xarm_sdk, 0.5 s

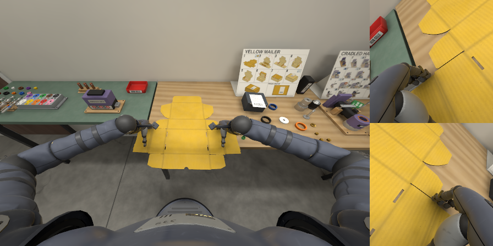R 482 -194 881, -11 0 -99, 99 0 -11, 96, tips 15 -12 123, 21 106 124, 5 106 125, -13 106 122, -28 104 102. L 485 206 881, -12 0 -99, -99 0 12, 96, tips 15 12 123, 21 -106 124, 4 -107 125, -13 -107 122, -28 -104 102. Base. Head 0 52. Camera 124 0 1454, 62 0 -79, 0 -100 0
right.set_servo_cartesian([482.0, -194.5, 881.2, -173.4, -0.1, 89.8])
right.set_gripper_position(850)
right.move_thumb(14.7, -12.0, 123.0)
right.move_index(21.1, 105.5, 124.3)
right.move_middle(4.6, 106.3, 125.2)
right.move_ring(-12.6, 106.5, 121.8)
right.move_little(-28.1, 104.1, 102.4)
left.set_servo_cartesian([484.8, 205.6, 881.3, 173.3, 0.2, -90.2])
left.set_gripper_position(850)
left.move_thumb(14.8, 12.0, 123.0)
left.move_index(21.2, -106.5, 123.6)
left.move_middle(3.5, -107.0, 125.3)
left.move_ring(-12.5, -106.8, 121.7)
left.move_little(-27.7, -104.2, 102.3)
base.move(0.0, 0.0, 0.0)
head.move(0.1, 52.1)

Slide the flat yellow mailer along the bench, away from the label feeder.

right.set_servo_cartesian([475.7, -196.5, 897.7, -174.6, -0.1, 89.8])
right.move_thumb(14.7, -9.0, 124.0)
right.move_index(21.0, 104.0, 124.8)
right.move_middle(3.6, 104.1, 126.2)
right.move_ring(-12.5, 105.9, 121.8)
right.move_little(-28.1, 103.7, 102.4)
left.set_servo_cartesian([485.9, 202.9, 894.4, 172.9, -0.1, -90.4])
left.move_thumb(14.8, 11.9, 123.3)
left.move_index(21.2, -106.1, 123.7)
left.move_middle(4.5, -104.2, 125.3)
left.move_ring(-12.5, -106.6, 121.7)
left.move_little(-27.7, -104.1, 102.4)
base.move(-0.2, 0.0, 0.0)
